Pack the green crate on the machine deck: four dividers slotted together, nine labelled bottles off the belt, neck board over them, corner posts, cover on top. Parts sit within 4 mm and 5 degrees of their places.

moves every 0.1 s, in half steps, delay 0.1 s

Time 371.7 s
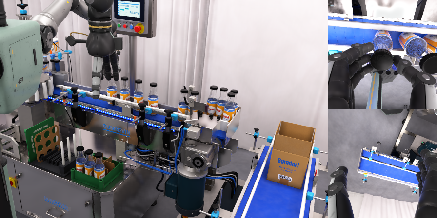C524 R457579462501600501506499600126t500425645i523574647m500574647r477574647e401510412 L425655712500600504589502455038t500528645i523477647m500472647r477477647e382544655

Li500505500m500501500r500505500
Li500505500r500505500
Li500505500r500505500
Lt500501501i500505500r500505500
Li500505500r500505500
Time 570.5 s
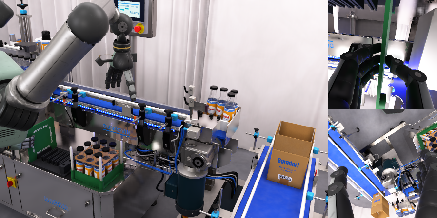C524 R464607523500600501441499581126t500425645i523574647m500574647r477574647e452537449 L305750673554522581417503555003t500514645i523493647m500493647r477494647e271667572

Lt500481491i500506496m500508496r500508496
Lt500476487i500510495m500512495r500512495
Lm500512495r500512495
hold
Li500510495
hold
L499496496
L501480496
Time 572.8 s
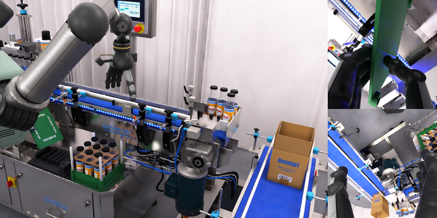C524 R464607523500600501441499581126t500425645i523574647m500574647r477574647e452537449 L314720663567505574443567548000t500510643i523492646m500493647r477493647e256655559

L524494484489504466500
L525494481488504464500t500481490i500512496m500514494r500515493
L531496479488504464500
L539494479489502466500
L554492474491502465500
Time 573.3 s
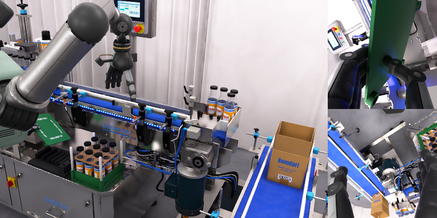C524 R464607523500600501441499581126t500425645i523574647m500574647r477574647e452537449 L322720658569491572470587540000t500509643i523491647m500492647r477493647e263663555

L570492468492504465500i500513493m500515492r500515492
L583492464494504464500
L594490460496504463500
L599490461497502465500
L603490460495502466500
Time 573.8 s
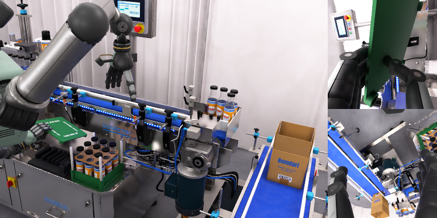C524 R464607523500600501441499581126t500425645i523574647m500574647r477574647e452537449 L343718650565473571501594534000t500509643i523492647m500492647r477493647e276673548

L601492460496502468500
L602494458496504470500
L601496460498502475500
L601500460500502481500
L601504460
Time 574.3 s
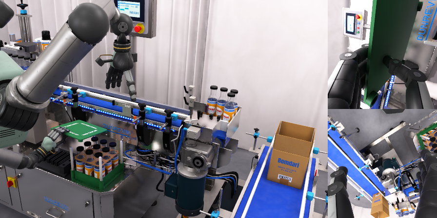C524 R464607523500600501441499581126t500425645i523574647m500574647r477574647e452537449 L371717639557460571526592530000t500509643i523492647m500492647r477492647e296683542

L595508462503500495500t500482491m500516492r500516492
L578522470
L562536477
L534538489
L515530495
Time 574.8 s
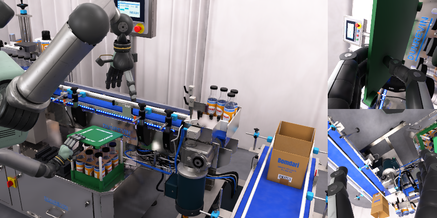C524 R464607523500600501441499581126t500425645i523574647m500574647r477574647e452537449 L393723631556457571530590531000t500509643i523492647m500492647r477493647e314687543

L502514499
hold
L497498499
hold
hold
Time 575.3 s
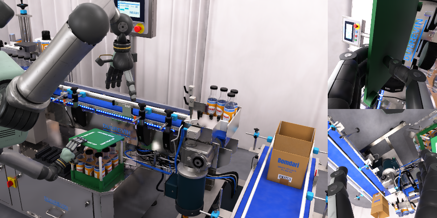C524 R464607523500600501441499581126t500425645i523574647m500574647r477574647e452537449 L394727631556457571529590531000t500509643i523492647m500492647r477493647e318688545

L496504501504496499500t500483492i500514494
L496510501504492501500
L496514501504492501500
L498516501504494499500
L498518501502496499500
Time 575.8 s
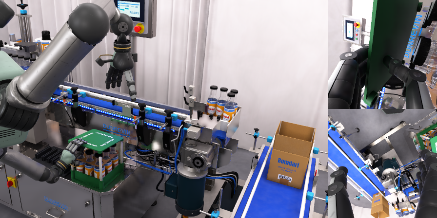C524 R464607523500600501441499581126t500425645i523574647m500574647r477574647e452537449 L393730632553456572527590535000t500509643i523492647m500492647r477493647e322688545

L498518501500498500500
L497516499493500504500
L499514498489500510500
L497514497485500513500
L495512497484500514500
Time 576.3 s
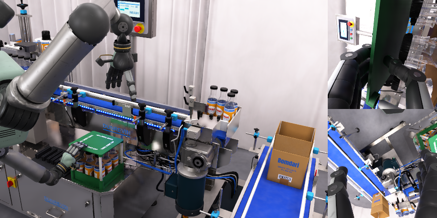C524 R464607523500600501441499581126t500425645i523574647m500574647r477574647e452537449 L393735632555464575521593529000t500510643i523493647m500493647r477493647e324688546

L497508497487500513500
L497506497491500509500
L499502498
L499500498498500501500
hold
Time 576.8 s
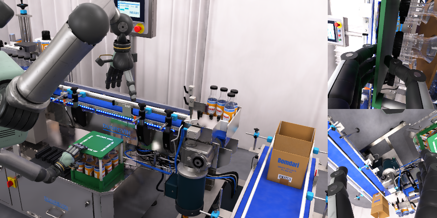C524 R464607523500600501441499581126t500425645i523574647m500574647r477574647e452537449 L393737631557475578514597521000t500511644i523493646m500494646r477494646e317687542

hold
L498502501t500486494i500509496m500511495r500511495
Lt500495498i500503498m500504498r500504498
Lt500501500i500499500m500499500r500499500
hold
L497500499501500502500t500501500
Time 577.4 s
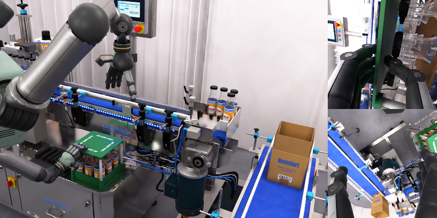C524 R464607523500600501441499581126t500425645i523574647m500574647r477574647e452537449 L393737631557475578514597520001t500511644i523492647m500492647r477492647e317687542

Lt500501500i500500499m500500499r500500499
Lt500503499i500498499m500498499r500498499
Lt500508500i500492499m500492499r500491499
Li500491500m500490500r500490500
L497498499t500505501i500493500m500493500r500493500
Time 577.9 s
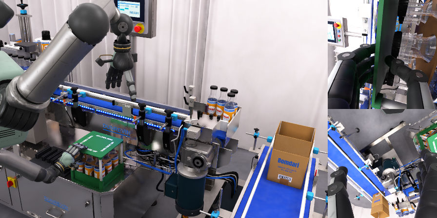C524 R464607523500600501441499581126t500425645i523574647m500574647r477574647e452537449 L393738631557476578513597521008t500515644i523488646m500489646r477489646e316687542

L489498487499500498500t500501501i500498501m500498501r500498501
L480498473
L473498456i500501500m500501500
L463498445
L450496439
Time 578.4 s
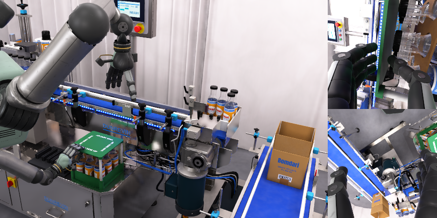C524 R464607523500600501441499581126t500425645i523574647m500574647r477574647e452537449 L390737626557476578513597520018t500519645i523483647m500483647r477483647e313686538

L441492437
L441490442
L448490450
L459492465
L474494479
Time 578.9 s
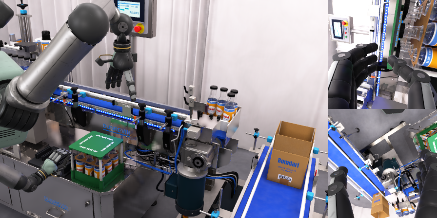C524 R464607523500600501441499581126t500425645i523574647m500574647r477574647e452537449 L376736610557476578513597520018t500519645i523483646m500483646r477483647e302680526

L488496489
hold
hold
hold
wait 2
L496500501
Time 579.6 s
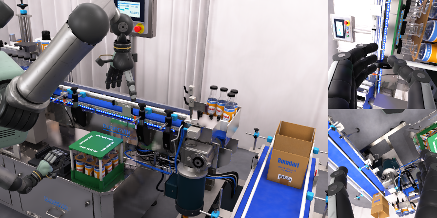C524 R464607523500600501441499581126t500425645i523574647m500574647r477574647e452537449 L373735607557476578513597520018t500519645i523483646m500483646r477483647e300679523

hold
L496500501
hold
hold
hold
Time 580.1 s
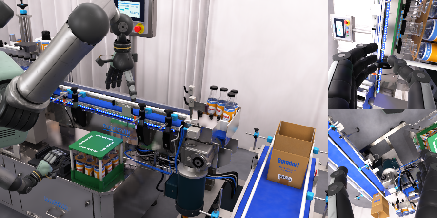C524 R464607523500600501441499581126t500425645i523574647m500574647r477574647e452537449 L372735607557476578513597520018t500519645i523483646m500483646r477483647e300679524

hold
hold
hold
hold
hold
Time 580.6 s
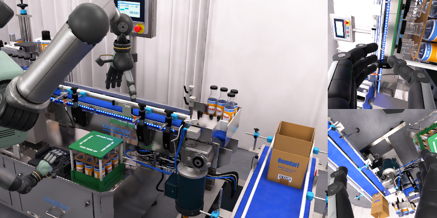C524 R464607523500600501441499581126t500425645i523574647m500574647r477574647e452537449 L372735607557476578513597520018t500519645i523483646m500483646r477483647e300679524

done
